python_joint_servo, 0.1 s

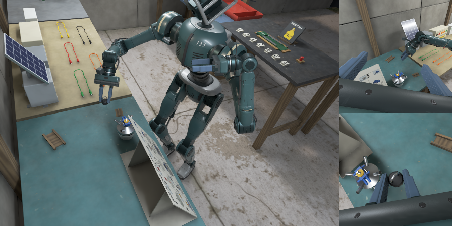R joints 54 35 -46 99 -123 74 6, 579 -119 184, 50 40 -77, 64 -77 1, 29. L joints 42 43 21 140 -86 87 -5, 351 198 466, 64 -74 -21, -76 -56 -33, 110. Torso joints 401. Base. Camera 1056 637 983, -57 -43 -70, -68 72 12
right.servo_j([0.949, 0.607, -0.802, 1.722, -2.141, 1.286, 0.110])
right.gripper.move(0.029)
left.servo_j([0.734, 0.745, 0.362, 2.441, -1.509, 1.525, -0.091])
left.gripper.move(0.110)
torso.move(0.401)
base.move(0.000, 0.000, 0.000)

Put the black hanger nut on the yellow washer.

right.servo_j([0.938, 0.554, -0.845, 1.785, -2.151, 1.299, 0.128])
right.gripper.move(0.019)
